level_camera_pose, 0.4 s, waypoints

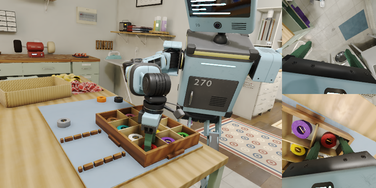R 58 344 567, 0 100 0, -26 0 -97, 62. L 705 55 672, 0 100 0, 99 0 -17, 110. Base. Camera 1278, 2 29 96, 100 -8 0
R514586392500600500474500403062 L676514418500600500599500483110 B500500500

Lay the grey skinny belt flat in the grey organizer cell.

R507574395500600500473500404062
